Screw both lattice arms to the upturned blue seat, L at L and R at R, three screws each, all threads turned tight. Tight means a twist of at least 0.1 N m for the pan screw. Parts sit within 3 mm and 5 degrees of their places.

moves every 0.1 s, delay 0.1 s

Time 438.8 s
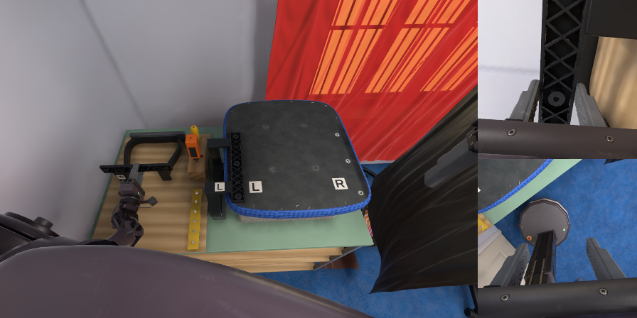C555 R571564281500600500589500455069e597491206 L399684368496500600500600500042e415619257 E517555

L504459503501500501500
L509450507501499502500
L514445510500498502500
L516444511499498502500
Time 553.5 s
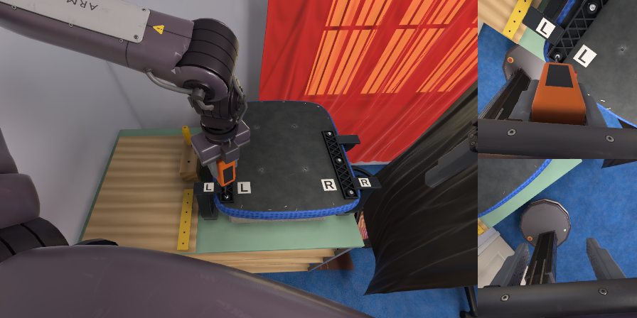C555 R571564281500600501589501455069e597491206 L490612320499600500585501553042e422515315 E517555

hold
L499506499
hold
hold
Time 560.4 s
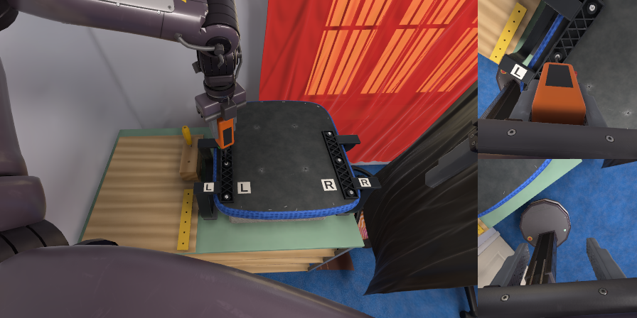C555 R571564281500600501589501455069e597491206 L489612350500600500585500552042e427517317 E517555

hold
hold
hold
hold
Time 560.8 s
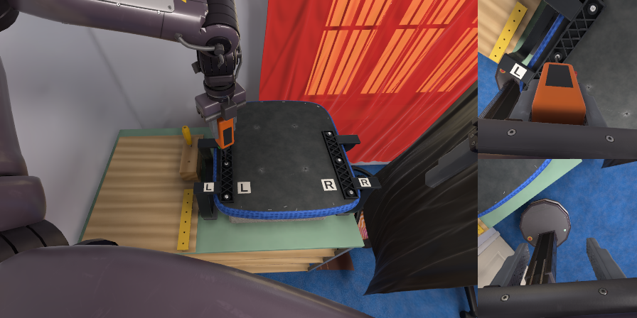C555 R571564281500600501589501455069e597491206 L489612350500600500584500554042e427517317 E517555

hold
hold
hold
hold
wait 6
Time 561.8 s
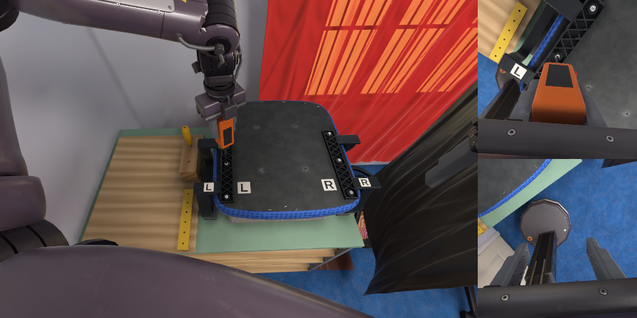C555 R571564281500600501589501455069e597491206 L489612350500600500584500554042e427517317 E517555

L499505498500498499500
L499503498500495499500
L499497499
L500491499
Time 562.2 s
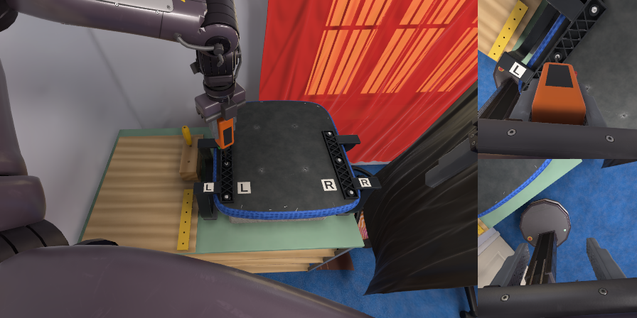C555 R571564281500600501589500455069e597491206 L489612350500600500582500557042e427517317 E517555

L500483503
L499480510
L500487525500502500500e516494502
L500497539500503500500e525500507
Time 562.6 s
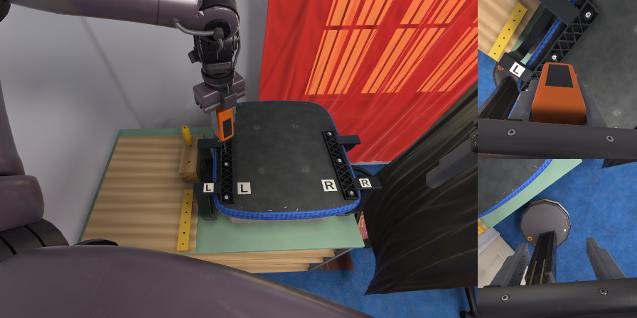C555 R571563280500600501589500455069e597491205 L489606353501600500582500557042e427515315 E517555

L501502545500503500500e529505509
L500502543501503500500e530507509
L500500534501502500500
L499499522501501500500
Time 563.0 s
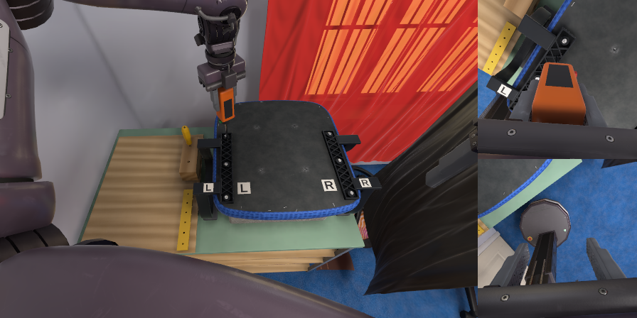C555 R571564280500600500589500455069e597491205 L489607370501600499585500553042e438516318 E517555

L499498509
hold
L499498498
hold
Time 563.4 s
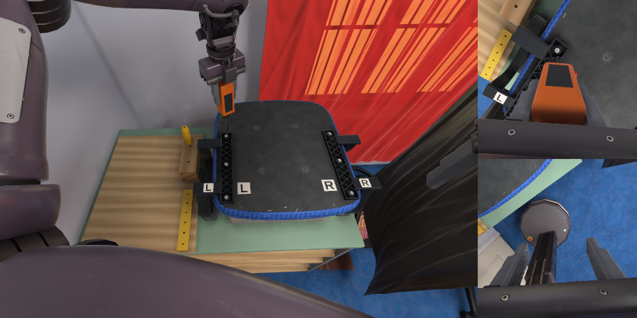C555 R571563280500600501589500455069e597491204 L489607377500600500585500552042e442517319 E517555

L499500500
L497504503
L495507505e503512506
L495507503e501512506
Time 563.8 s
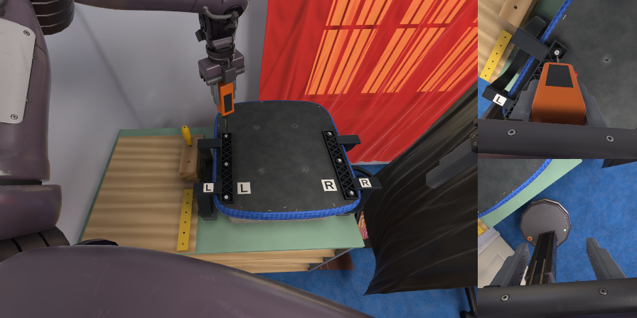C555 R571563280500600501589500455069e597491205 L489608378500600500585500553042e442518320 E517555

L497505500
L499503498
L500504498
L500504498
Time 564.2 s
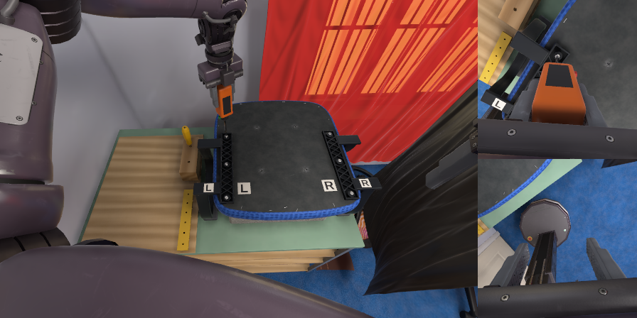C555 R571564280500600501589500455069e597491205 L488611379500600500585500553042e442521321 E517555

L500506499
hold
L499507499
hold
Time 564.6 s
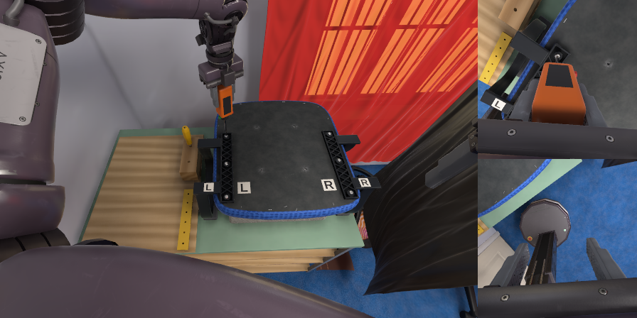C555 R571564281500600501589501455069e597491206 L488611380500600500585500553042e443522322 E517555

L499507499
hold
hold
L499507499
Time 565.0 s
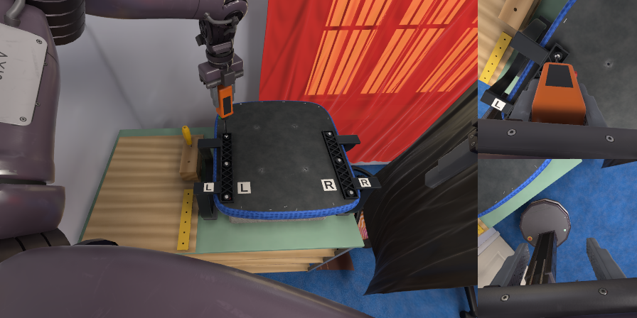C555 R571564281500600501589501455069e597491206 L488611380500600500585500553042e443522322 E517555

hold
L499507499
hold
L499507499
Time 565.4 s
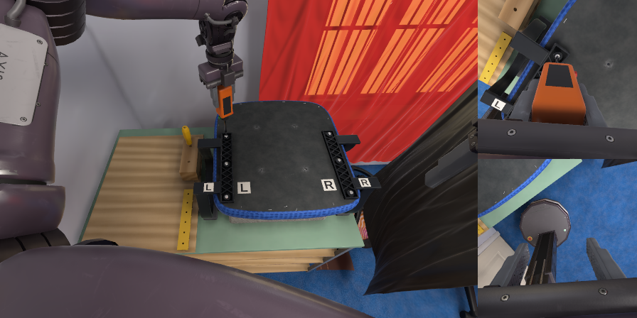C555 R571564281500600501589501455069e597491206 L488611380500600500585500553042e443522323 E517555

hold
L499507499
hold
L499507499
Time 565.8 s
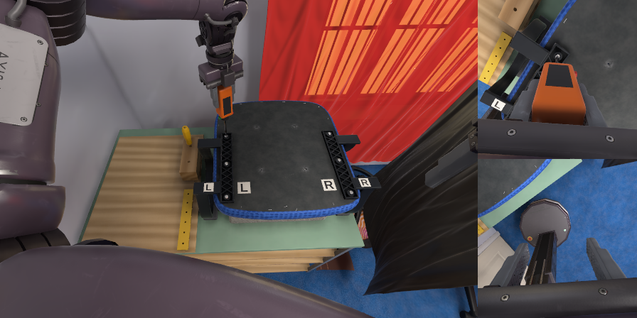C555 R571564281500600501589501455069e597491206 L488612380500600500585500553042e443522323 E517555

hold
L499507499
hold
L499507499
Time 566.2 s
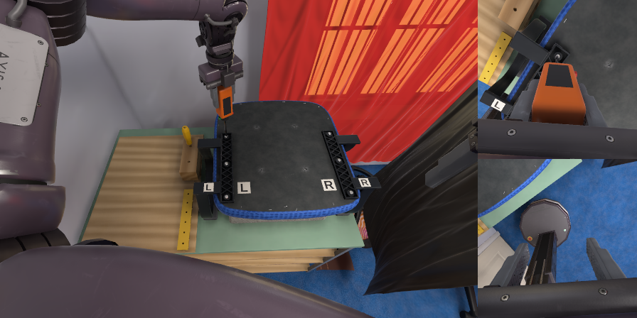C555 R571564281500600501589501455069e597491206 L488612380500600499585500553042e443522323 E517555

hold
L499507499
hold
hold
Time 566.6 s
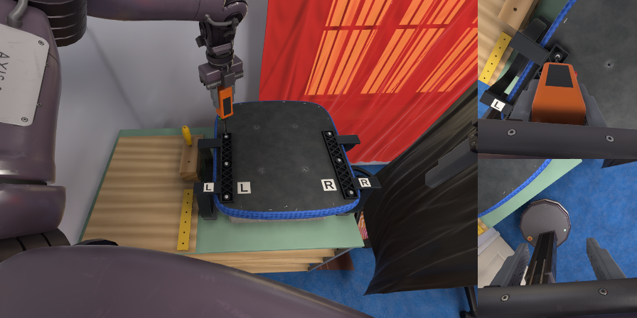C555 R571564281500600501589501455069e597491206 L488612380500600499585500553042e443523323 E517555

hold
hold
hold
hold
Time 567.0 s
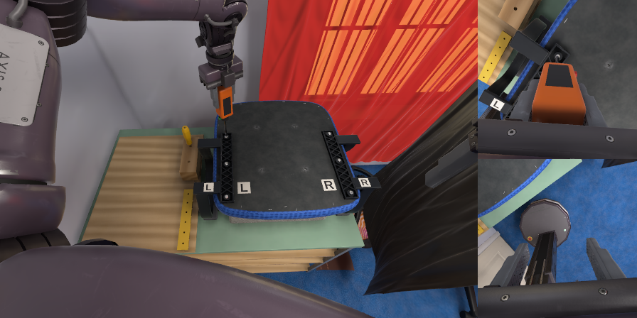C555 R571564281500600501589501455069e597491206 L488612380500600499584500554042e443523323 E517555

hold
hold
hold
hold
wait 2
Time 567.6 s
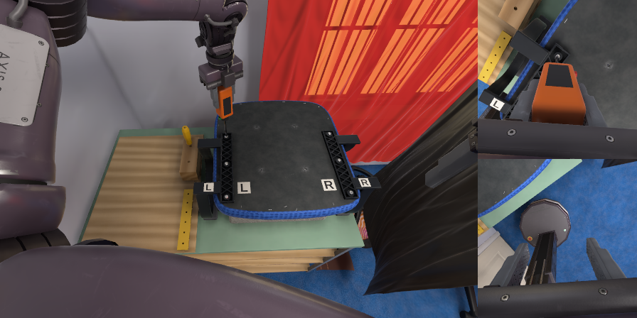C555 R571564281500600501589501455069e597491206 L488612380500600499584500554042e443523323 E517555

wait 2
L499505498500499500500
L499503498500496500500
L499497499500496499500
L498490499500499499500
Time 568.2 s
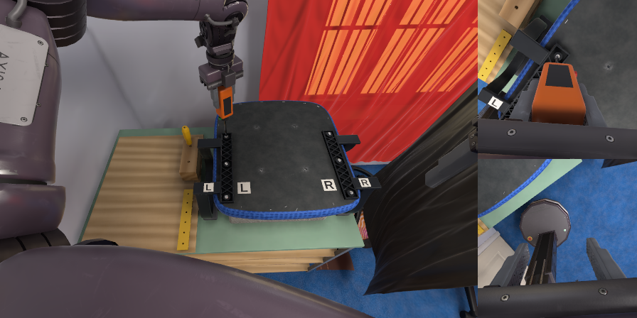C555 R571564281500600501589501455069e597491206 L488612380500600500583500556042e443523322 E517555

L496479498501501500500
L489472497501504500500
L471479497500511500500
L453491498500518500500
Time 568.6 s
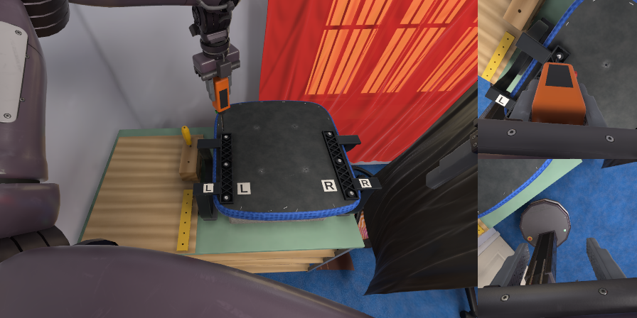C555 R571564280500600501589500455069e597491204 L484604379500600500585500553042e440519320 E517555

L444499500500521500500
L443503501500522500500
L446510501500521500500e472508495
L452519499500519500500e472517498
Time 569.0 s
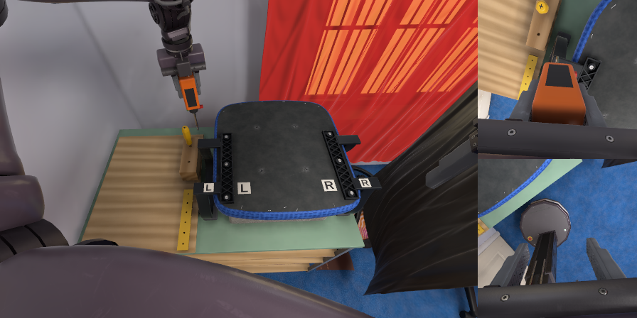C555 R571564280500600501589501455069e597491205 L464604380500600500596500528042e426516316 E517555

L464533497500515500500e477525502
L476543496500511500500e482533506
L488550496e490536509
L496552496500502500500e497536510
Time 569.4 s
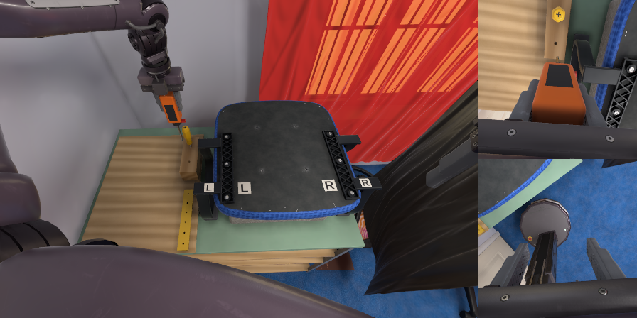C555 R571563280500600501589500455069e597491205 L447618379500600499600500504042e414527315 E517555

L500552496e500537509
L501549496e504532508
L501538496e505523506
L501526497e504518504
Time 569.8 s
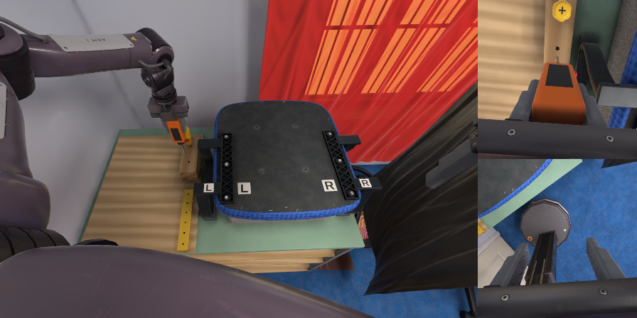C555 R571564280500600500589500455069e597491204 L446642378500600499600500502042e413542318 E517555

L501513497
hold
hold
hold
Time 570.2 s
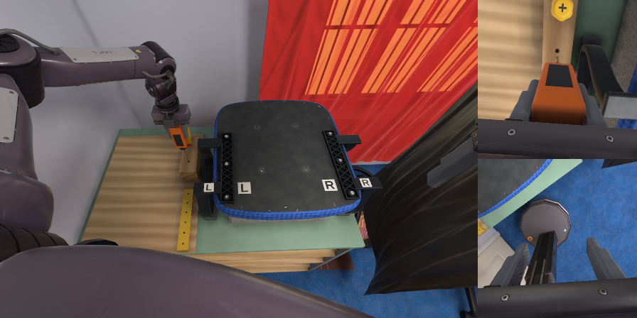C555 R571563280500600501589500455069e597491204 L446649378501600499600499502042e413546319 E517555

hold
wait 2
L501497498
hold
L501497498
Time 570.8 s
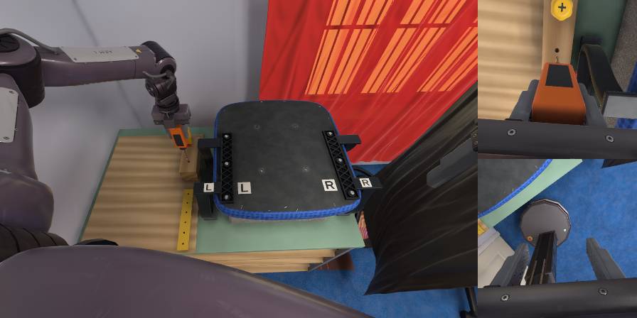C555 R571563280500600501589500455069e597491204 L446649378501600499600499502042e413546319 E517555

hold
hold
L500504502
L499510506501499501500
L499511504
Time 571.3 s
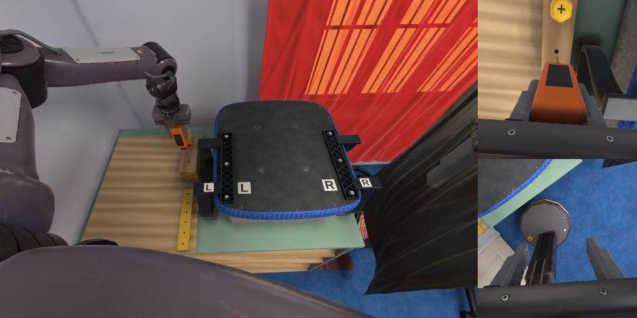C555 R571563280500600501589500455069e597491205 L446650379500600499600500503042e414546320 E517555

L500510501
L500510499
L500510498
L500513498
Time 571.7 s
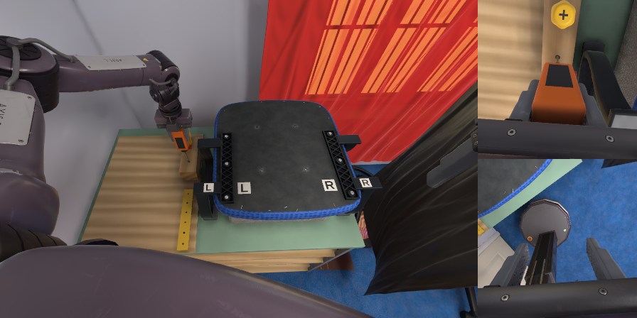C555 R571563280500600501589500455069e597491204 L446656380500600500600500503042e416550321 E517555

L501516498
L501517499
L500517499
L500517498
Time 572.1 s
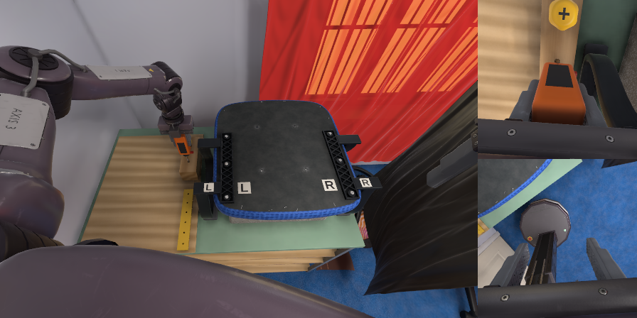C555 R571563280500600501589500455069e597491205 L446663380500600500600500503042e419554322 E517555

L501515498
L500508498
hold
hold
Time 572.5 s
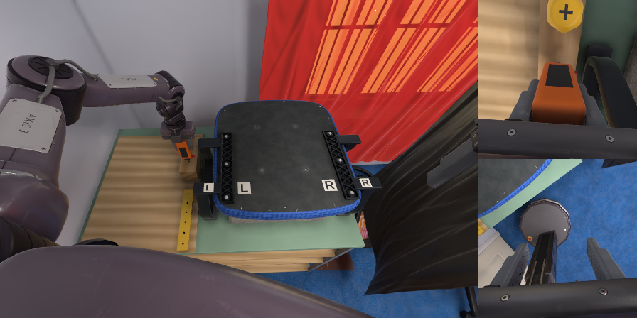C555 R571563280500600501589500455069e597491204 L446670380500600500600500503042e421558323 E517555

hold
L500499499500500500520
hold
hold
hold
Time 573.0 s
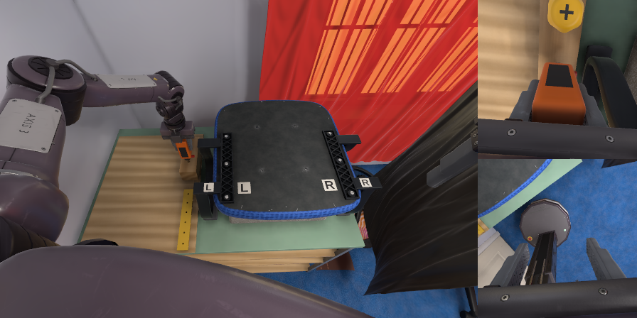C555 R571563280500600501589500455069e597491205 L446670380500600499600500503042e421558323 E517555

hold
hold
L500497498
L500488498
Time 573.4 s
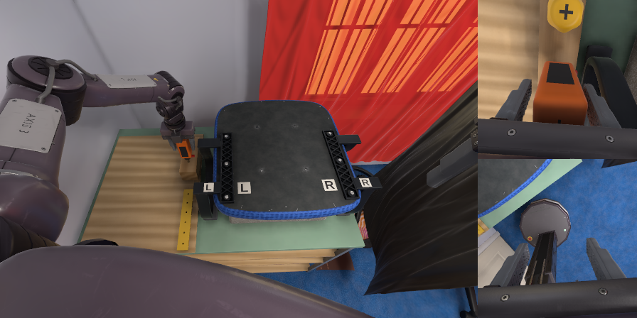C555 R571563280500600501589500455069e597491205 L446670380500600500600500503062e421558323 E517555

L500476499
L500464499
L500457497500500500540
L499454493500500500540
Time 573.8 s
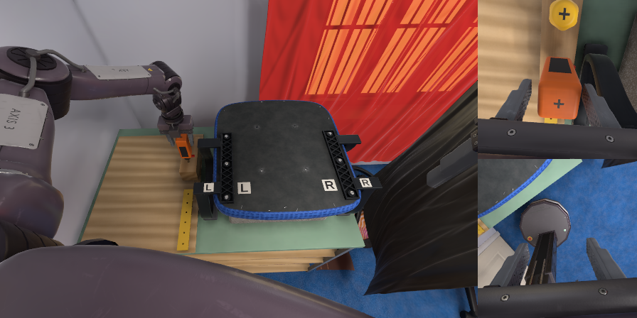C555 R571563280500600501589500455069e597491205 L446663380500600500600500503062e417553321 E517555

L498457487500500500540e484476491
L496467474500500500540
L494477461499500500540
L493482457499500500527
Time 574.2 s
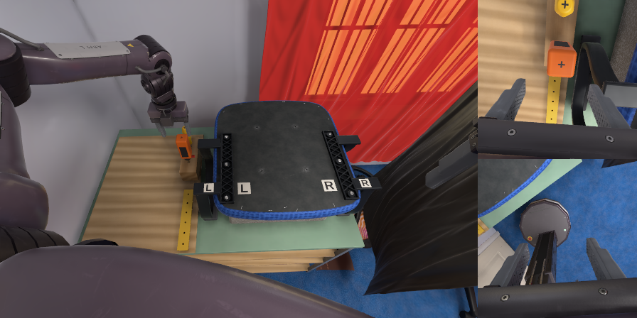C555 R571564280500600500589500455069e597491205 L445643374500600500600500503083e408543316 E517555

L494483460
L495487468
L497491477
L499495488
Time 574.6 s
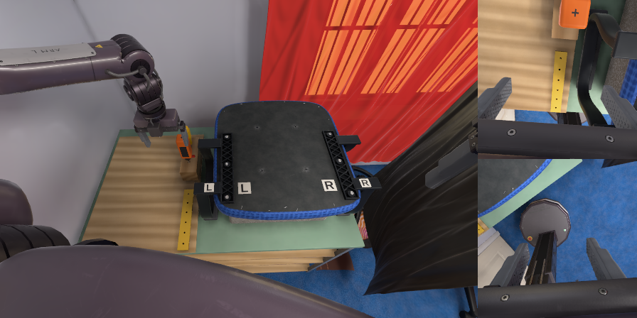C555 R571564280500600501589500455069e598491205 L442636358500600500600500503110e395542307 E517555

hold
hold
hold
hold
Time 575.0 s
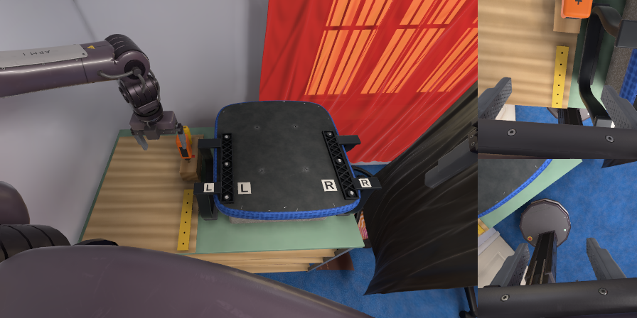C555 R571564281500600500589500455069e597491205 L442635355500600500600500503110e394542305 E517555

hold
hold
hold
hold
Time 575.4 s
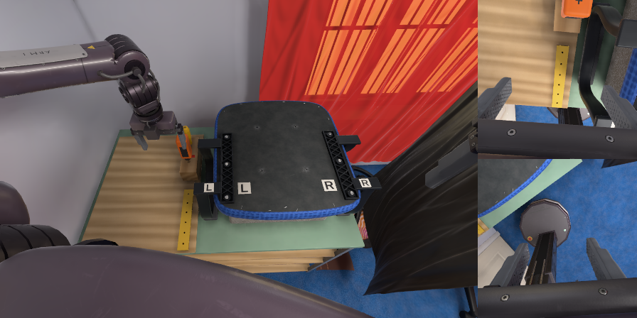C555 R571564280500600501589500455069e597491205 L442635355500600500600500503110e394542305 E517555

hold
hold
hold
hold
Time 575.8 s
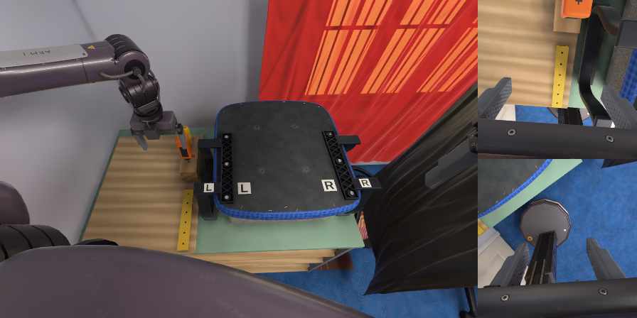C555 R571564280500600501589500455069e597491205 L442635355500600499600500503110e394542305 E517555

hold
hold
hold
hold
